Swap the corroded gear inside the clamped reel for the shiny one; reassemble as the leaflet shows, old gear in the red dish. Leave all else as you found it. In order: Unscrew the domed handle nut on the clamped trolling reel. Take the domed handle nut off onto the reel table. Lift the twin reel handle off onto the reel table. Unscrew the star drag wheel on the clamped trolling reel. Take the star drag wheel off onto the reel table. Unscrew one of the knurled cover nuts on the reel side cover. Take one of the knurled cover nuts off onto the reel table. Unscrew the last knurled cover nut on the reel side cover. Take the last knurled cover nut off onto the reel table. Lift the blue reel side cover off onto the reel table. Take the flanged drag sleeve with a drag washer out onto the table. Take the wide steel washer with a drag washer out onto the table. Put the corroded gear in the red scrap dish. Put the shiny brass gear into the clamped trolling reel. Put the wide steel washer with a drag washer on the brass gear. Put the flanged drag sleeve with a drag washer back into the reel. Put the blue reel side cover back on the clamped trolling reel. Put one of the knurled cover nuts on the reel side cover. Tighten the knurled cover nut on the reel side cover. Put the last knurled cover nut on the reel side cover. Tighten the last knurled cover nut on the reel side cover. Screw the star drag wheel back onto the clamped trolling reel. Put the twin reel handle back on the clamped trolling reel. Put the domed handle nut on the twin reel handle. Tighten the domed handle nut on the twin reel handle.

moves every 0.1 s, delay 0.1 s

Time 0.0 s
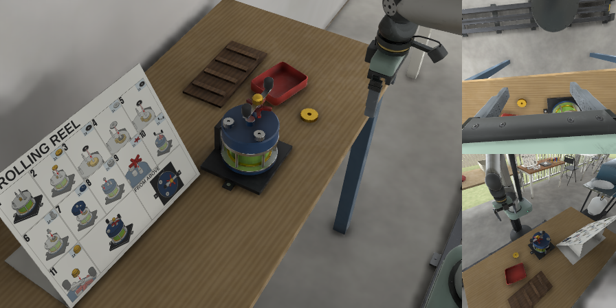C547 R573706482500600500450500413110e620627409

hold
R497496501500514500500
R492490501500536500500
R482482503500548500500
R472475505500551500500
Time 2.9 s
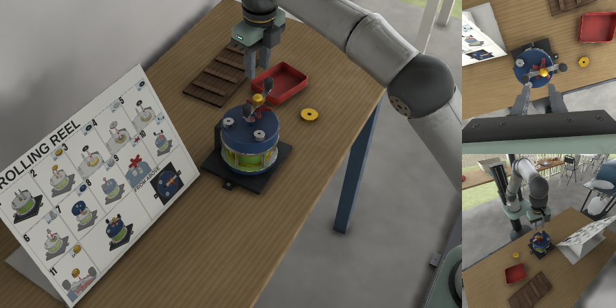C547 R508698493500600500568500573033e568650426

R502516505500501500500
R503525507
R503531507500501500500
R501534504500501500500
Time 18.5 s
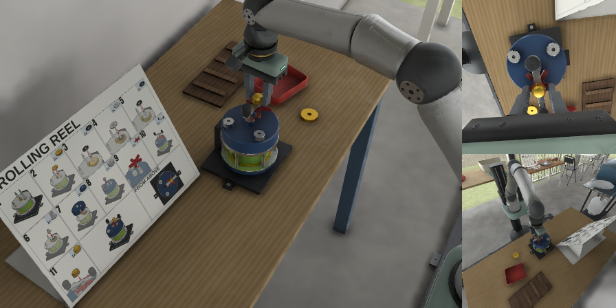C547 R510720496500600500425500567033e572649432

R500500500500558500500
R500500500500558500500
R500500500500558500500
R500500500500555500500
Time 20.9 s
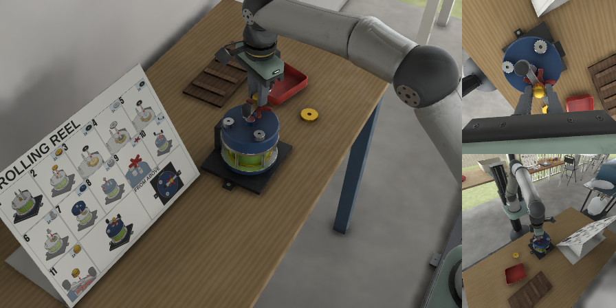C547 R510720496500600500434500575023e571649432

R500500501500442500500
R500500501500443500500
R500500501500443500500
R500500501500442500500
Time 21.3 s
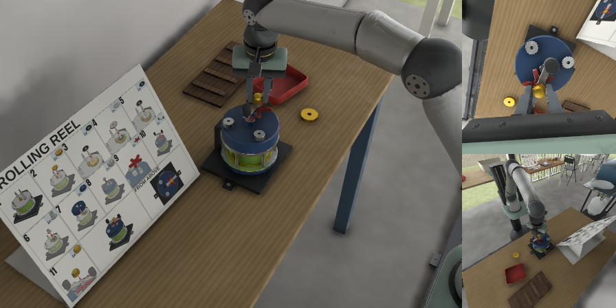C547 R510720496500600500400500496023e575648435

R500500501500442500500
R500500501500442500500
R500500501500442500500
R500500501500442500500
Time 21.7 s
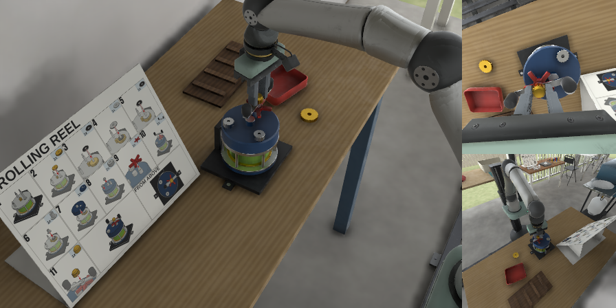C547 R510720496500600500441500420023e578648439

R500500500500443500500
R499500500500443500500
R499500500500442500500
R500500500500442500500
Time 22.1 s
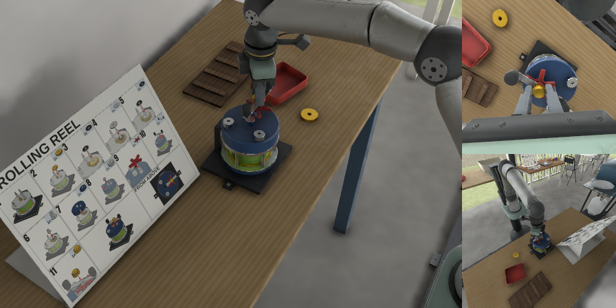C547 R510720496500600500525500403023e581648443

R500500500500442500500
R500500500500442500500
R500500500500442500500
R500500500500442500500
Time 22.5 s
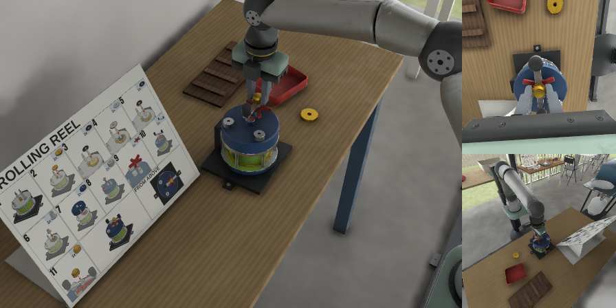C547 R510720496500600500591500459023e585648447

R500500500500442500500
R500500500500442500500
R500500500500445500500
R500500500500456500500
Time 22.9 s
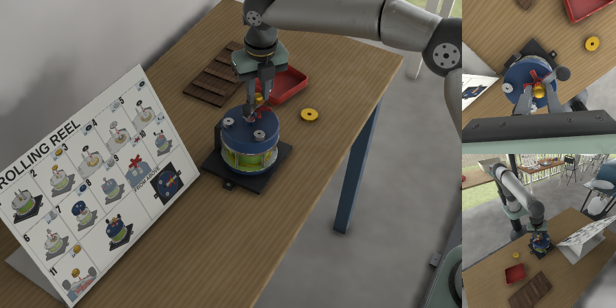C547 R510720496500600500589500546023e587650451

R500500500500470500500
R500500500500484500500
hold
hold
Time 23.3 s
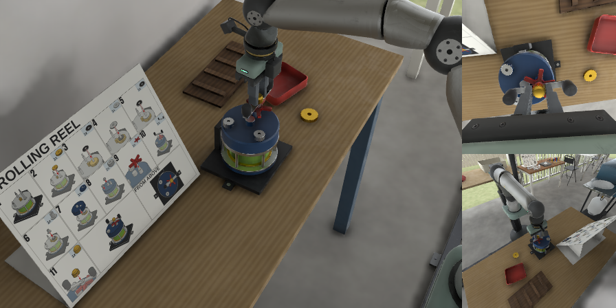C547 R510720496500600500557500582023e589651454

R500500500500500500510
hold
hold
hold
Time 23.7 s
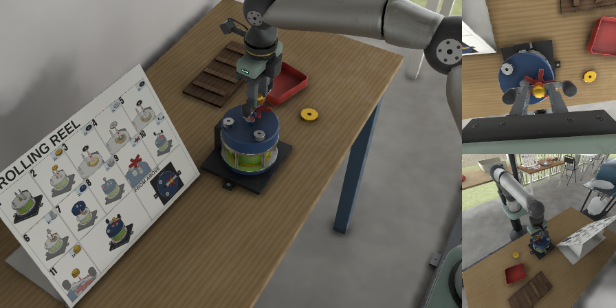C547 R510720496500600500556500583033e589651454

R500500500500504500500
R500500500500525500500
R500500500500547500500
R500500500500556499500
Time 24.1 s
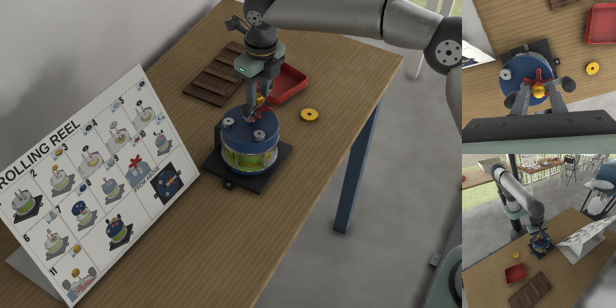C547 R510720496500600500576500565033e588651453

R500500500500558499500
R500500500500558500500
R500500499500558500500
R500500500500558500500
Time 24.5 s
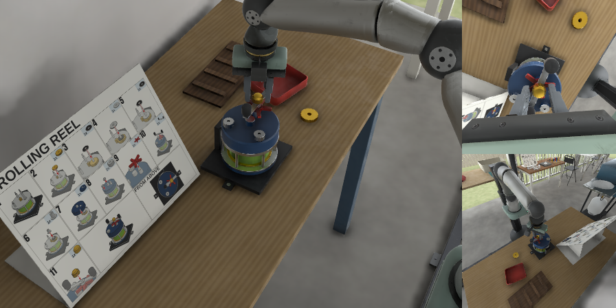C547 R510720496500600500598500482033e585649449

R500500500501558500500
R500500500500558500500
R500500500500557500500
R500500500500557499500
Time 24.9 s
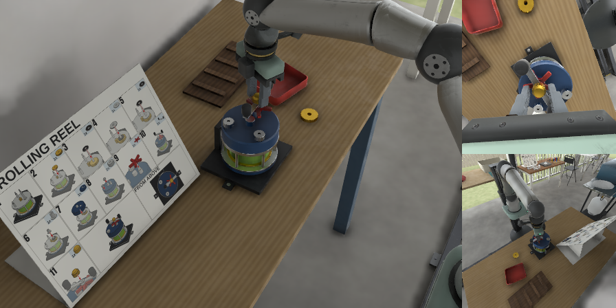C547 R510720496500600500547500412033e582648444

R500500499500558500500
R500501500500558500500
R501500501500558500500
R500500500500558500500
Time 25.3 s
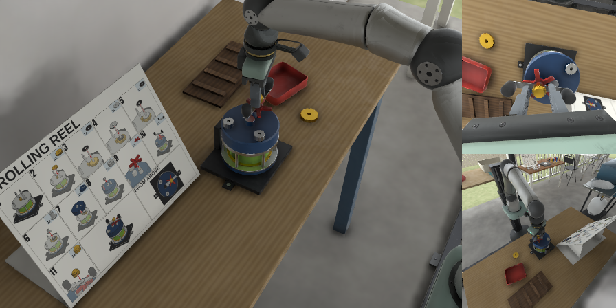C547 R510720496500600500461500408033e579648440

R500500500500557500500
R500500500500557500500
R500500500500558500500
R500500500500558500500
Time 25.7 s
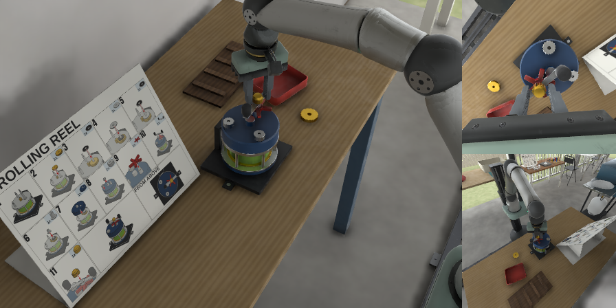C547 R510720497500600500404500473033e576648437

R500500500500558500500
R500500500500558500500
R500500500500557500500
R500500500500557500500
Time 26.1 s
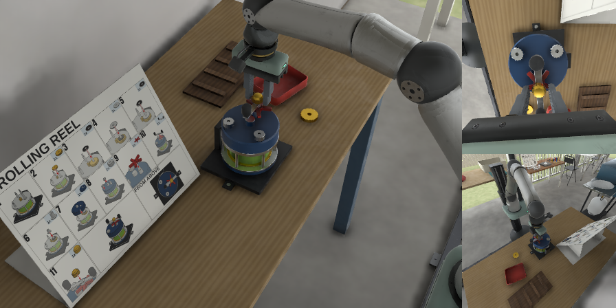C547 R510720496500600500419500558033e573649433

R500500500500558500500
R500500500500558500500
R500500500500558500500
R500500500500558500500
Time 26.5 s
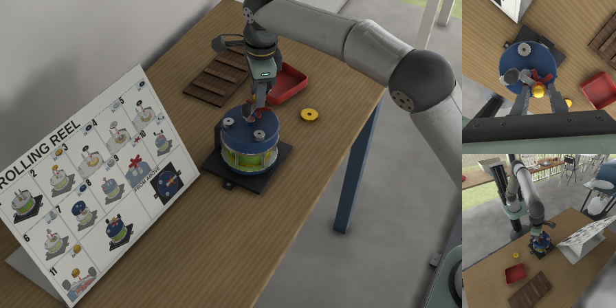C547 R510720496500600500494500600033e569650429

R500500500500555500500
R500500500500544499500
R500500500500530499500
R499500500501516500500
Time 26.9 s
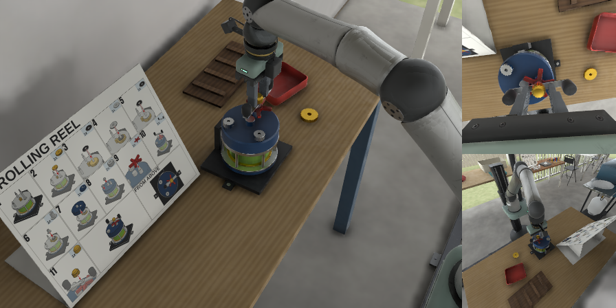C547 R510720496500600499563500577033e565652426

hold
hold
hold
R500500500500499500467
hold
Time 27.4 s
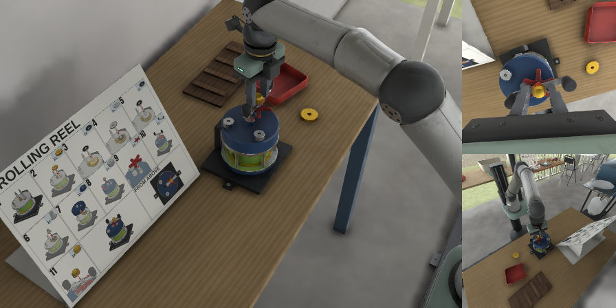C547 R510720496500600500570500571033e565652425

R500500500500500500500
hold
R500500500500487500500
R500500500500463500500
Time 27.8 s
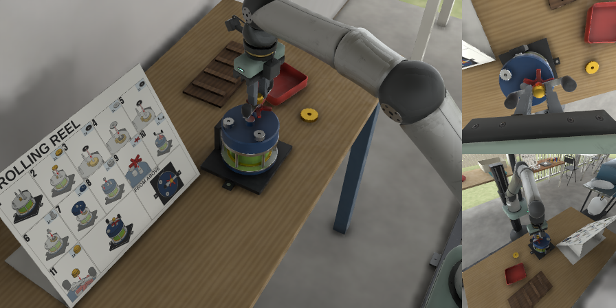C547 R510720496500600500570500572023e565652425

R500500500500447500500
R500500500500443500500
R500500500500442500500
R500500500500442500500
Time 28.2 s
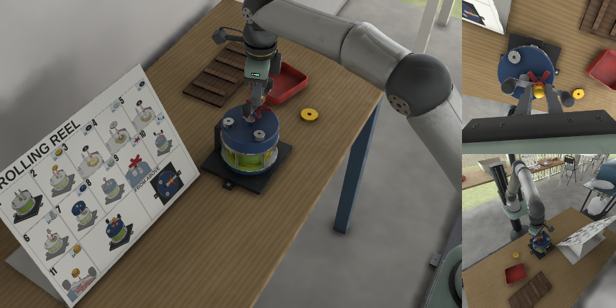C547 R510720496500600500507500600023e568650428

R500500500500442500500
R500500500500442500500
R500500501500442500500
R500500501500443500500
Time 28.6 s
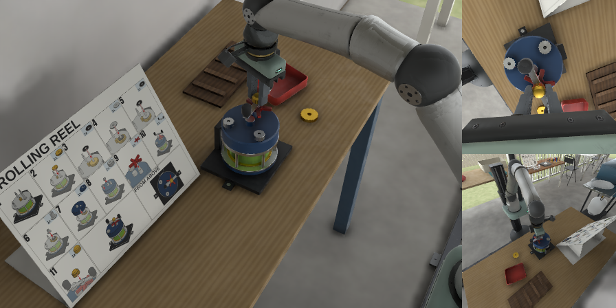C547 R510720496500600500426500567023e572649432

R500500501500443500500
R500500501500442500500
R500500501500442500500
R500500501500442500500
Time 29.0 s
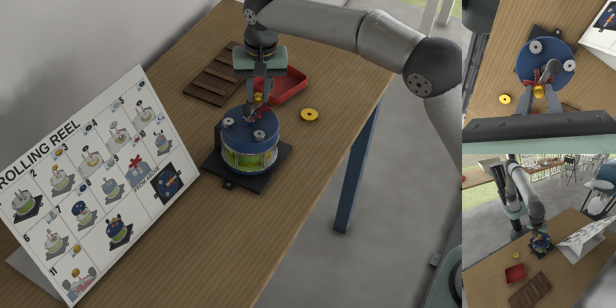C547 R510720496500600500401500485023e576648436

R500500501500442500500
R500500501500442500500
R500500501500443500500
R500500501500443500500
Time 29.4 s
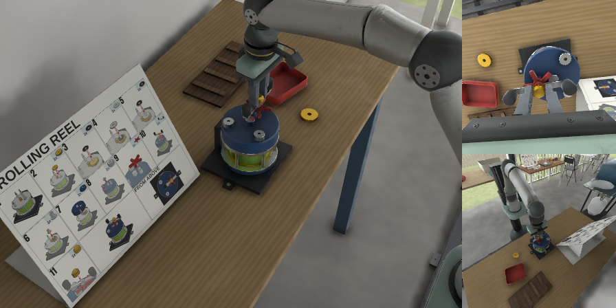C547 R510720496500600500450500413023e579648440

R500500500500442500500
R499500500500442500500
R499500500500442500500
R500500500500442500500
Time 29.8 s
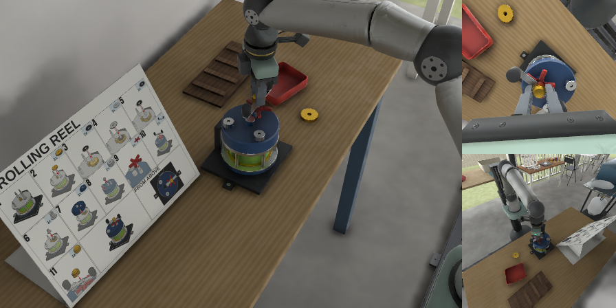C547 R510720496500600500536500407023e582648443

R500500500500442500500
R500500500500442500500
R500500500500442500500
R500500500500443500500
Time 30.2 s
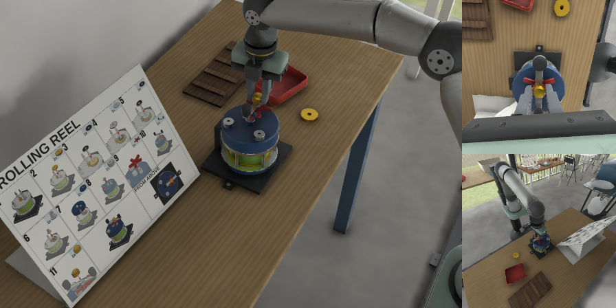C547 R510720496500600500595500470023e585649447

R500500500500443500500
R500500500499442500500
R500500500499449500500
R500500500500463500500
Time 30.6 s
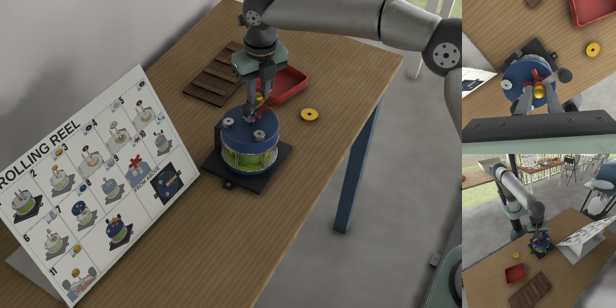C547 R510720496500600500583500555023e587650452

R500499500500477500500
R500498500
R500498500500498500500
hold
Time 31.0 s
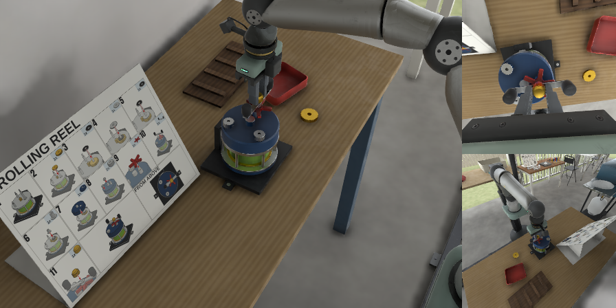C547 R510719496500600500557500582023e588651454

hold
hold
R500493500
R500485500500502500500
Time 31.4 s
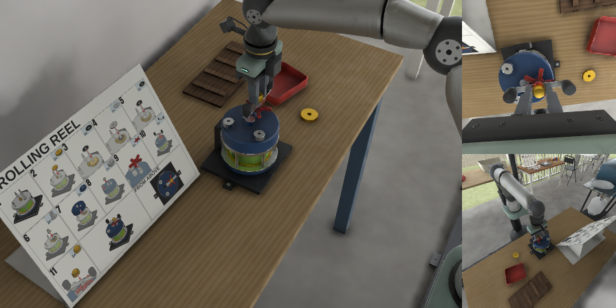C547 R510719496500600500556500583023e589651454

R500476498500508500500
R500472495500516500500
R499477485500526500500
R498488474500534500500
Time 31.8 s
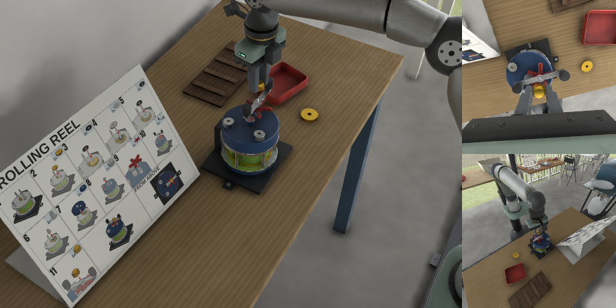C547 R510708495500600500570500571023e588649451

R496503462500538500500
R496516453500538500500
R496528448500538500500
R496536447500539500500
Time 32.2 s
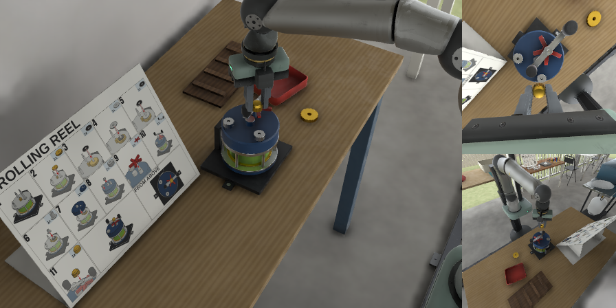C547 R508712476500600500598500521023e590643441

R496539447500539500500
R497539448500538500500
R496539447500538500500
R496540448500539500500
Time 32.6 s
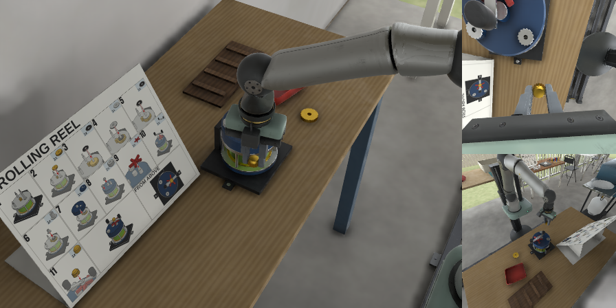C547 R507729453500600500593500463023e588639430

R496540451500539500500
R497540457499539500500
R498540467499539500500
R499538477500537500500
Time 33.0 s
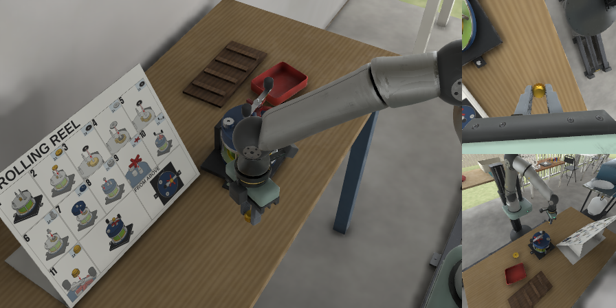C547 R505748432500600500555500417023e581640423

R499531488500527500500
R499523496500516500500
R500515499500507500500
R500509500500502500500
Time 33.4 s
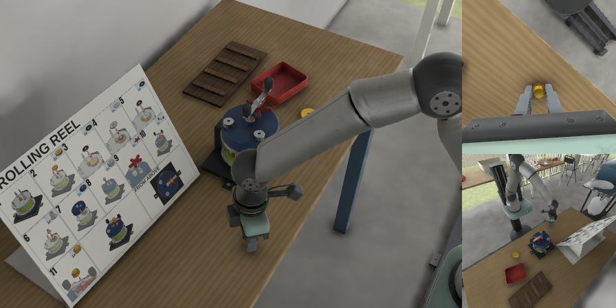C547 R505761428500600500523500403023e574644420

R500504500
R500501500500500500510
hold
R500501500
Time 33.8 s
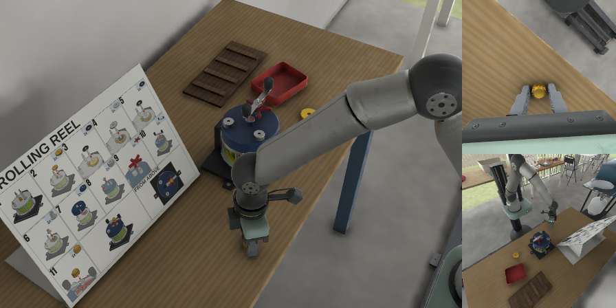C547 R505762428500600500522500402033e573644420

hold
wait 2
R500493500
R500485500500501500500
R500474501500505501500
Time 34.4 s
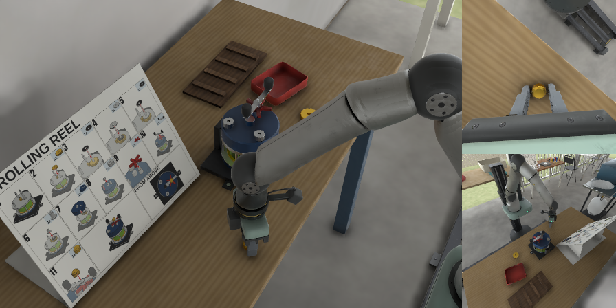C547 R505761428500600500522500402033e573644420

R500466503500511500500
R501462512500524500500
R502461524500536500500
R503461538500540500500
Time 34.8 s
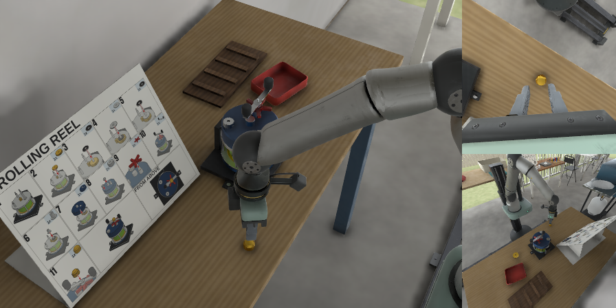C547 R505747430500600500501500400033e580639417

R503461550500541500497
R504461555500541499500
R505461556500541499500
R504462557500541500500
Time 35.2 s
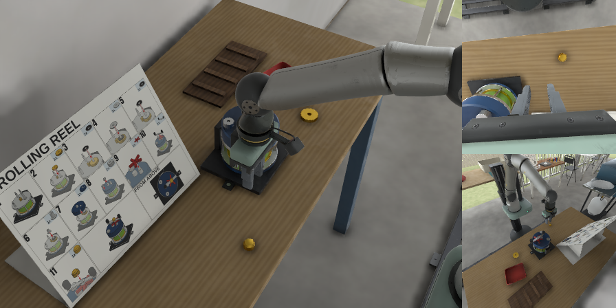C547 R506729451500600500442500419030e584638419

R504465557500541500500
R504472556500541500500
R504481555500541500500
R504490550500541500500
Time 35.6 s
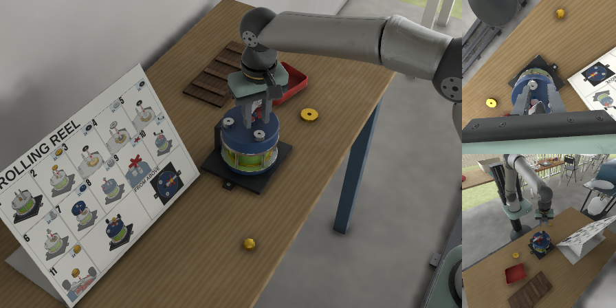C547 R508714476500600500405500470030e581640425

R503497543501541500500
R502501529501540500500
R501504517500537500500
R501512508500523500500
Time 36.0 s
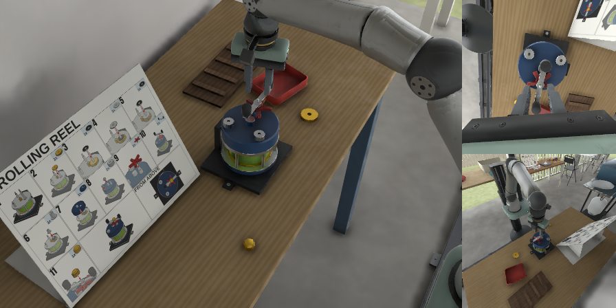C547 R509711494500600500405500532030e575647432

R500522503
R500524500
R500521499
R500516499
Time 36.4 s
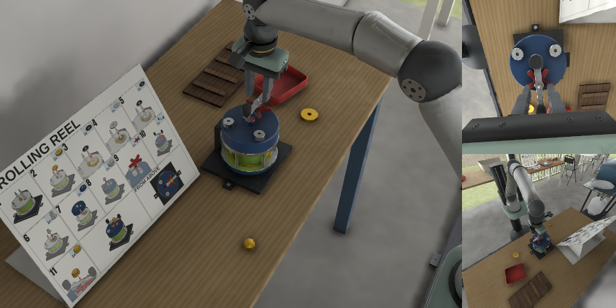C547 R510719497500600500414500551030e573649433

R500510500
R500504500
R500501500500500500470
hold
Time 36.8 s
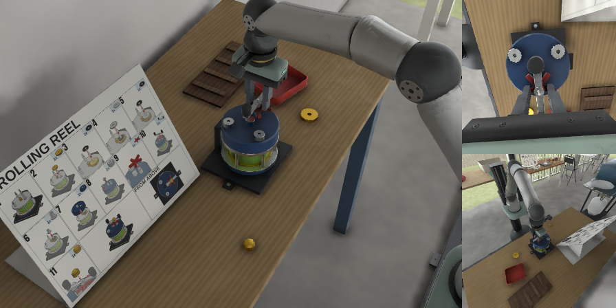C547 R510724496500600500414500550030e572649433

hold
hold
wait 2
R500494500
R500486500
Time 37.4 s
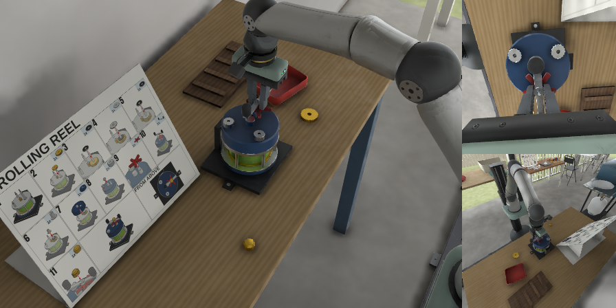C547 R510724496500600500414500550017e572649433

R500479500
R501477502
R507483508
R514492517
